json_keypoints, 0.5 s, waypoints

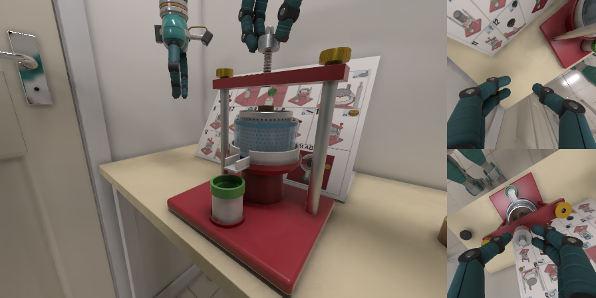R 433 154 266, 0 -1 -100, 53 85 -1, 32, tips 0 -25 145, 12 25 147, -12 24 146. L 465 385 202, -1 0 -100, -75 -66 1, 35, tips 0 27 146, 12 -26 147, -12 -26 147. Base. Head 34 15. Camera 169 53 174, 80 55 -26, 56 -83 0
{"right": {"points": [433.4, 154.6, 385.7, 419.5, 131.6, 265.9, 447.2, 176.0, 265.6], "thumb": [0.0, -25.1, 145.2], "index": [11.5, 24.6, 146.8], "middle": [-11.5, 24.2, 146.5]}, "left": {"points": [466.2, 385.0, 321.6, 443.9, 366.5, 201.9, 485.4, 403.4, 201.4], "thumb": [0.0, 26.8, 145.6], "index": [11.5, -25.7, 146.8], "middle": [-11.5, -25.8, 147.0]}, "base": [0.0, 0.0, 0.000], "head": [0.600, 0.262]}

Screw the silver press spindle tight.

{"right": {"points": [435.9, 154.3, 385.7, 451.2, 132.0, 265.9, 421.0, 174.6, 265.5], "thumb": [0.0, -24.6, 145.2], "index": [11.5, 24.5, 146.8], "middle": [-11.5, 24.0, 146.4]}, "left": {"points": [466.5, 385.5, 320.8, 444.2, 367.2, 201.1, 485.6, 403.9, 200.5], "thumb": [0.0, 27.2, 145.2], "middle": [-11.5, -26.6, 146.2]}, "base": [0.0, -0.1, 0.001], "head": [0.597, 0.261]}
